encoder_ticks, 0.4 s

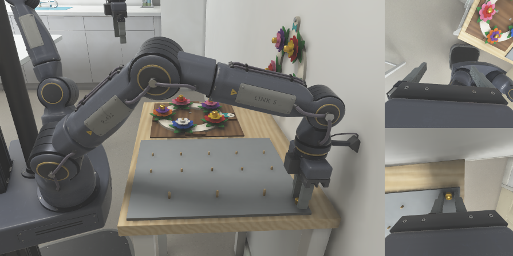R joints 17 40 -12 54 -10 78 -6, 547 -477 23, 0 0 -100, -31 -95 0, 26. L joints -17 -11 -2 91 -20 104 10, 299 277 252, 0 0 -100, 0 -100 0, 110. Torso joints 401. Base. Camera 127 -875 473, 33 82 -47, 93 -37 1
2244,2504,1911,2660,1930,2934,1976,26,1858,1927,2026,3079,1816,3236,2166,110,401,0,0,2048

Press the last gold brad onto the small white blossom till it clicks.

2244,2503,1911,2657,1930,2939,1976,0,1858,1927,2026,3079,1816,3236,2166,110,401,0,0,2048
